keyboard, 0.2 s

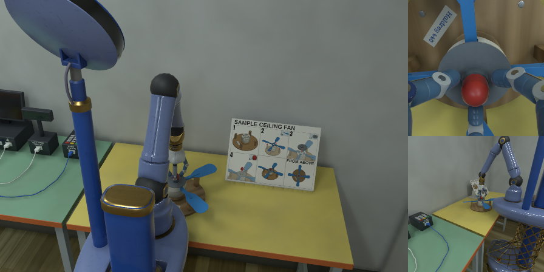R -83 1086 1357, 0 100 0, -3 0 100, 39, tips 0 -27 147, 24 13 146, -24 13 146. Base. Camera 1210, 2 54 84, 100 -4 0

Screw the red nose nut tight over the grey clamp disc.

> s1 q25
